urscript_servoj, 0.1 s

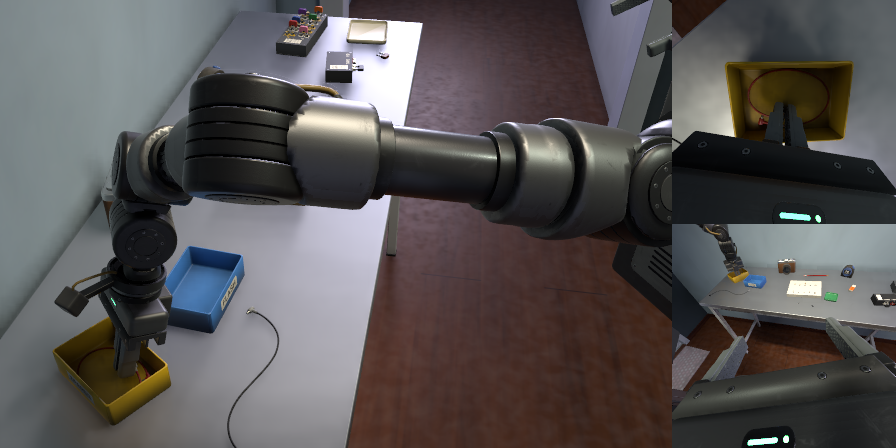R joints 77 46 -39 141 -62 1 -73, 424 -83 307, 28 87 -42, 96 -24 13, 110. L joints -31 110 -7 86 -56 4 15, 339 754 22, -4 28 -96, 99 15 0, 5. Torso joints 625. Camera -326 758 729, 72 -33 -62, -41 -91 0
servoj([1.3369, 0.8084, -0.6816, 2.4542, -1.0873, 0.0237, -1.2728]) # right
rq_move(0) # right
servoj([-0.5376, 1.9174, -0.1258, 1.5071, -0.9736, 0.0617, 0.2658]) # left
rq_move(243) # left
set_torso([0.625])

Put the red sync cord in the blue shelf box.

servoj([1.3362, 0.8100, -0.6806, 2.4549, -1.0863, 0.0248, -1.2732]) # right
servoj([-0.4155, 1.9499, -0.1841, 1.5290, -1.0316, 0.0944, 0.2563]) # left
rq_move(255) # left
